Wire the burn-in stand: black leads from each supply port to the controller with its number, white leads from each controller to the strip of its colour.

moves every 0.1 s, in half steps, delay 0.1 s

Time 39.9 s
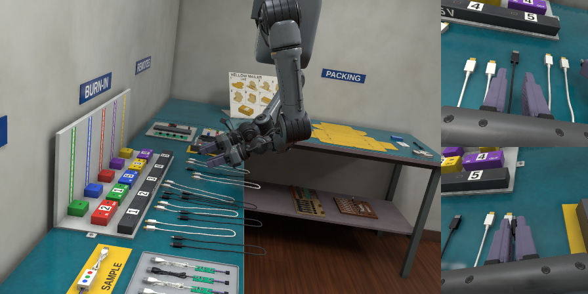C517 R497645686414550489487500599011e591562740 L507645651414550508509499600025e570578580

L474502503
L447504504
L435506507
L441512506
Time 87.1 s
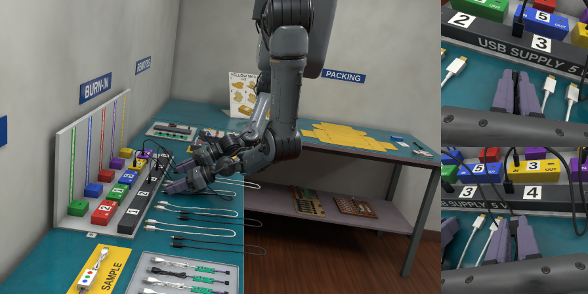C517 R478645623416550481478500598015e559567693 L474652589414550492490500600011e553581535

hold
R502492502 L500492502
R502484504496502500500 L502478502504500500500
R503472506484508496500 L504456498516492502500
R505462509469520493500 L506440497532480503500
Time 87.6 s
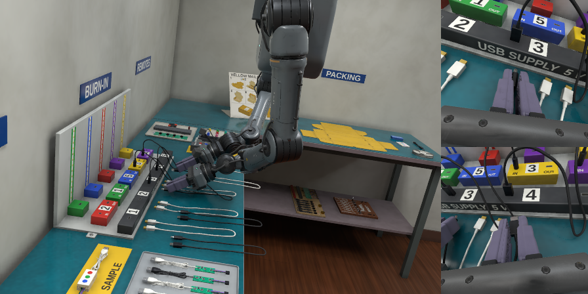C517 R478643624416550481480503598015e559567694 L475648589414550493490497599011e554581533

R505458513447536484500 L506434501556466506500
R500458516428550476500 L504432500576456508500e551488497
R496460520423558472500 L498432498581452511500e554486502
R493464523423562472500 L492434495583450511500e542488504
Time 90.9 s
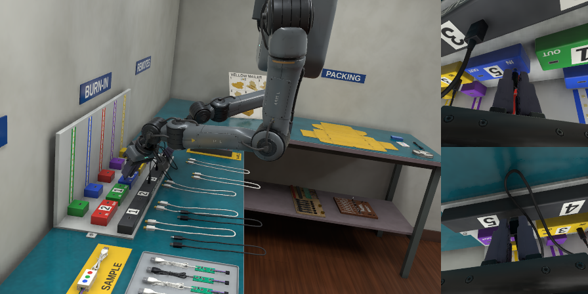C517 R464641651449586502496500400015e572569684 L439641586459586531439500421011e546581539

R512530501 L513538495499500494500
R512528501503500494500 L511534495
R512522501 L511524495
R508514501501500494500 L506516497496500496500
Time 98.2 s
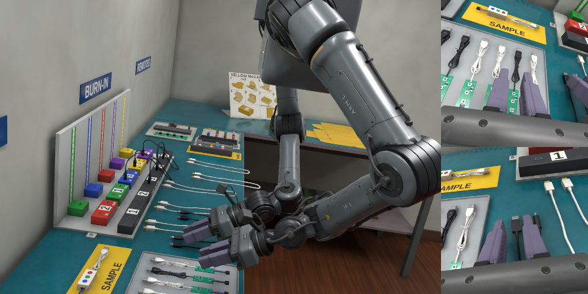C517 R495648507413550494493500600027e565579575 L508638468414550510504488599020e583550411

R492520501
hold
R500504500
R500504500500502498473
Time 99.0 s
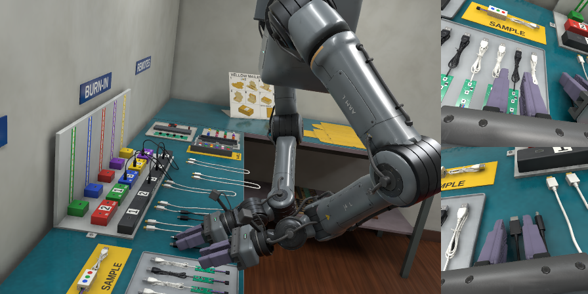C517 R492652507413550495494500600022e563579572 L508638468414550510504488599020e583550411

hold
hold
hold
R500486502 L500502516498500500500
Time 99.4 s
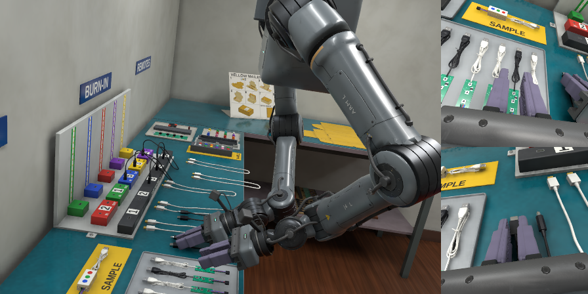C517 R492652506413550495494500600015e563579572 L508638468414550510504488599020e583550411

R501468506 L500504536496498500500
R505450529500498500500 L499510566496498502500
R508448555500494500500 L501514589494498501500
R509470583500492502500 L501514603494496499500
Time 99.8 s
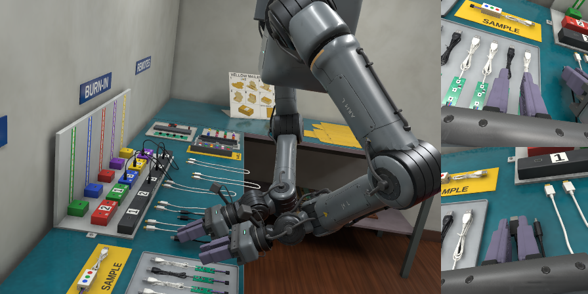C517 R492646508414550494493500600015e564580578 L508639475414550508503490599020e584554418

R508498599500490502500 L499514600494496499500
R507510603500490500500 L500514597494498501500
R505512601500490500500e486476611 L500512595494498501500
R504512597500490502500e483472601 L500512591494496499500
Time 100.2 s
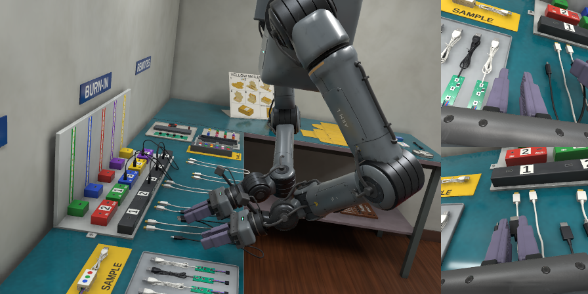C517 R495643529414550488486500599015e565577603 L508642498413550503501495600020e587563439

R505510587500490500500e487468587 L499512580496496500500
R506506561500492500500e489474563 L500508558496498500500
R502504534500494500500e492482537 L501504532496498500500
R501502510500496500500 L501504510
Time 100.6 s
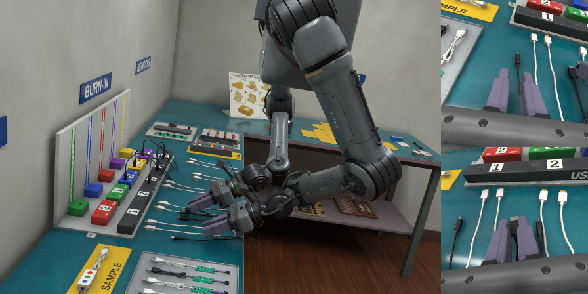C517 R496645548415550482479500598015e562571622 L508644516413550499498499600020e586567458

R500502502
hold
L500500500
L496500502
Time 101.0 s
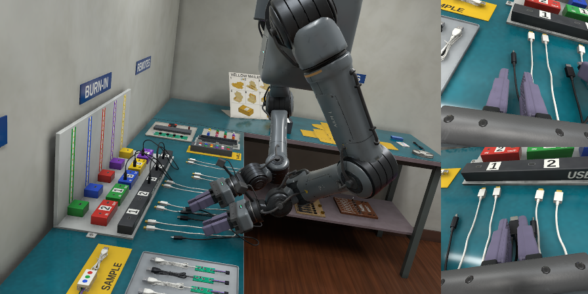C517 R496645549416550480477500597015e562570624 L509645517413550498498500600020e586567460

L474500501500498500500
L450502499500496500500
L438506499500494500500
L442512496500494500500
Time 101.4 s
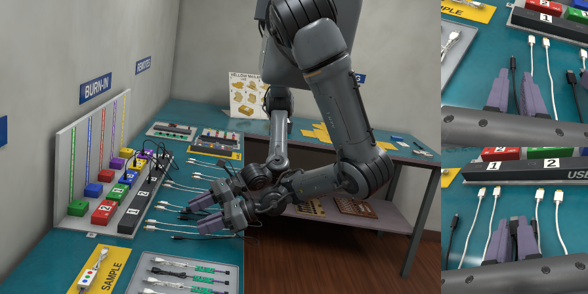C517 R496645549416550481477500597015e562570624 L503645517413550497496500600020e584569461

L454522495500496500500
L468532495500496500500
L482528496
L492518499
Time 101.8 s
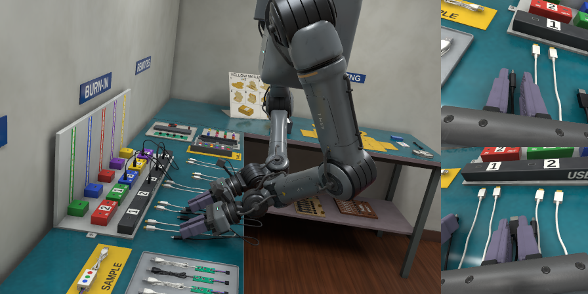C517 R496645549416550481477500597015e562570624 L492650516413550493492500600020e577572466

L498510498
hold
hold
L500502498498500498480
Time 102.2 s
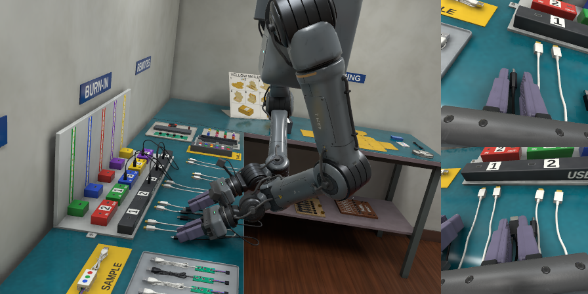C517 R496645549416550481477500597015e562570624 L491652516413549493492499600020e576573467

hold
hold
hold
hold
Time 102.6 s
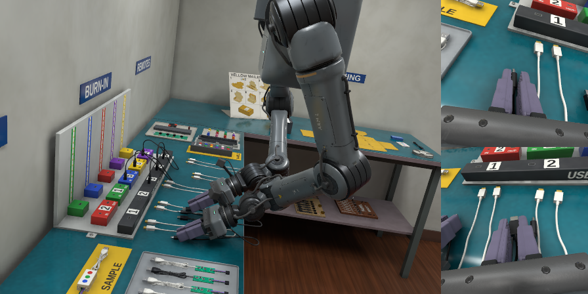C517 R496645549416550481477500597015e562570624 L491652516414550493492500600011e576573467

L500502500500500500500
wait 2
L500488500
R500498502 L500472500504498500500
R500490500 L500446498520488502500
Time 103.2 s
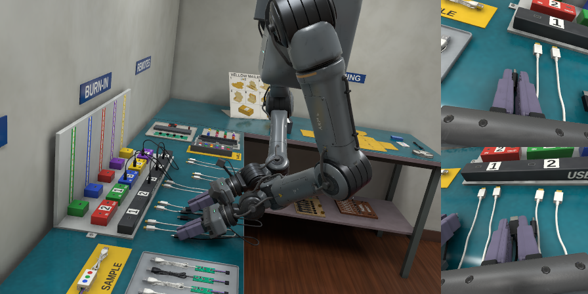C517 R496645549416550481477500597015e562570624 L491650516414550493492500600010e576573466

R500482500498502500500 L500426500542476504500
R500468500484510496500 L500418502568462505500
R498456502467520490500 L496418502586450509500
R494452503445536484500 L480422502593444510500
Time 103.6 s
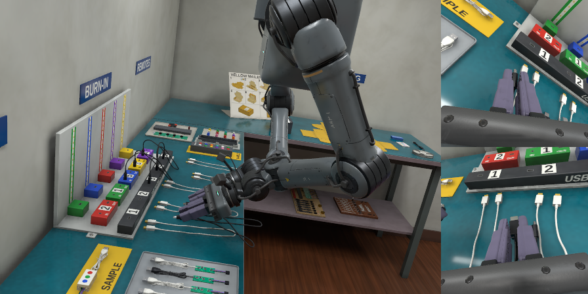C517 R496640549416550481483509598015e562569626 L491634516414551494470461587010e584569463

R486454502430550476500 L461430504595444510500
R476458501425558472500 L443448504596444508500
R468462503425562470500 L429468507596446508500
R461470504425564472500e503506492 L421482508595446510500e470518537
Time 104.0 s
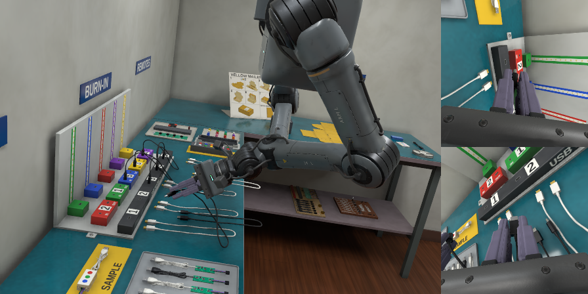C517 R492630550419556485525557578015e566566628 L481621517414550493449416520010e590564468

R455480505425568472500 L419490505595444510500e447534523
R449488503427570472500 L417494505596444508500e434538513
R449492503428572474500 L417494507596446508500e429538509
R451494503430576476500 L419494505596446508500e429534509
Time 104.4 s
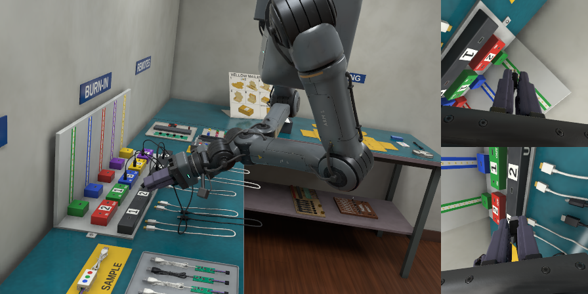C517 R482626551426566491565575512015e567568625 L463618519413550493464429439010e580570474

R451496505432578477500 L419496505594448504500e432526511
R451500503434578479500 L419510505584470483500e442522500
R451504505436580481500 L425524508568500465500
R453510503438582481500 L443542504535530455500
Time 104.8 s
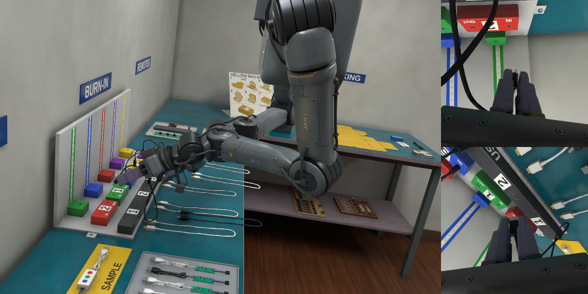C517 R471625552434575497560550438015e566573615 L445620521419558503486486402010e565577476

R458518502442582482500 L461560504507552454500e425524448
R464528502449578485500 L476568499489560457500e419518463
R472536503457570485500 L488568495480562462500
R481540504473546487500 L498552498486542476500
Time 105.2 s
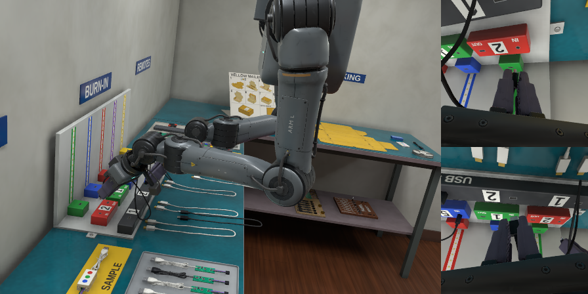C517 R462630553443582501512510401015e567578598 L436632521449581529450499413011e549581468

R488538503489522491500 L502534502495518489500
R494528501496508496500 L504518502
R496518502498502498500
R498508500
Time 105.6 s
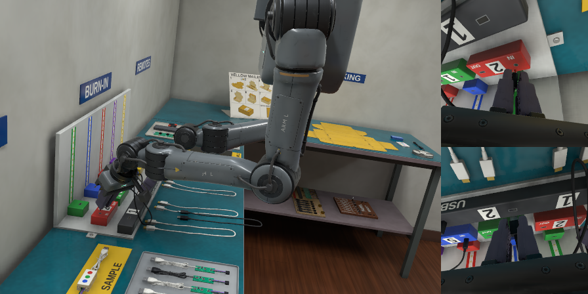C517 R459638553449586502495500400015e565579589 L436639521460586532439500421011e542582470

hold
R500500500
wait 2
R500506502 L500506500
R500512502 L500512500
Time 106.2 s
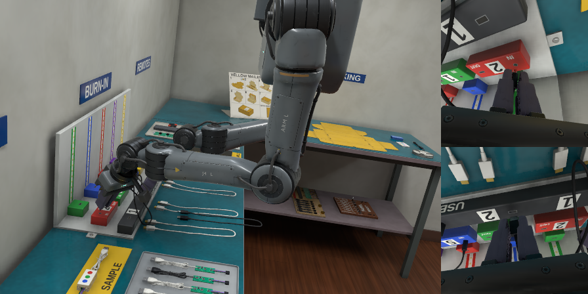C517 R459638553449586502496500400015e565579588 L436639521460586532439500421010e542582470

R502514500 L500514500
R502512500 L500512500
R502512500 L502514498
R504516500500500498500 L504518498498500498500
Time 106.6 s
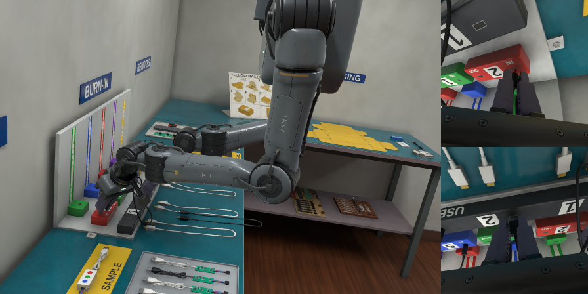C517 R459641553449586502496500400015e566579588 L436641521459586532439500421010e541582470

R508524501500500496500 L508526497
R510532501501500494500 L511538495497500494500
R512532501 L513540493
L509524495
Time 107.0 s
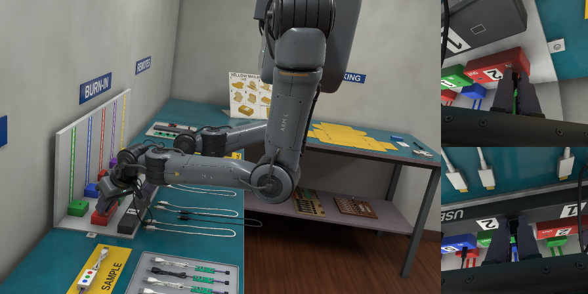C517 R459643553448586502495500400015e566579588 L436643521459586532439500421011e542582470

R508516501501500494500 L506516497496498496500
R504508500500500496500 L502508498498498498500
R502502500500500498500 L500502500
R500498500 L498498500500500500500
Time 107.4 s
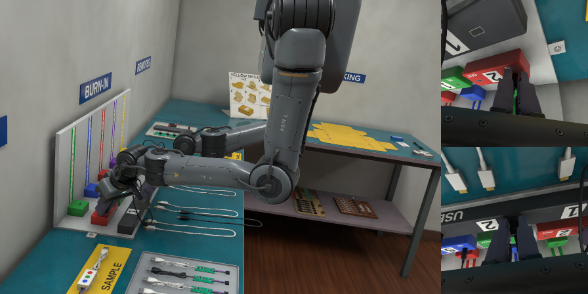C517 R459643554448586502495500400015e566579588 L436644521459586532439500421010e541582470

R498496500500500500500 L498496502
hold
hold
R498496500500500500512 L498496502500500500513
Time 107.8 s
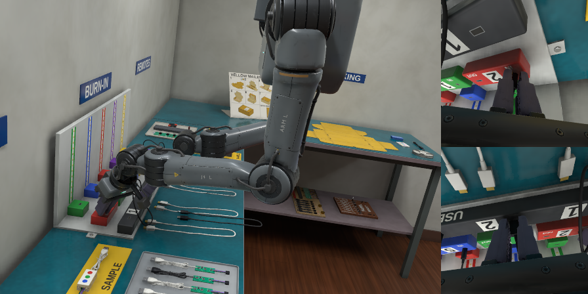C517 R459643554449586502495500400015e566580587 L436643521459586531439500421010e541582470

hold
hold
hold
hold
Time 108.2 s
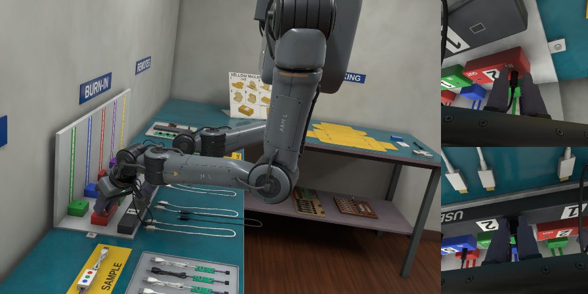C517 R459643553449586502495500400022e565580587 L436643522459586531439500421024e541582470

L502504498
R504496500500500500494 L504496496
R506484501 L505482494
R512466499502496504500 L509462493503490506500
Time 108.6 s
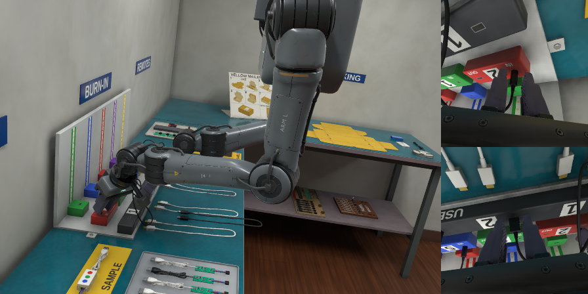C517 R459641553449586502495500400027e566579588 L436642521459586532439500421023e541582470

R520444500507488511500 L515434490512468519500
R526430501518470516500 L527420489517454532500e583490475
R528426503536444520500 L537420492516448538500e590484489
R531432513554426522500 L550434499501456544500e584480509
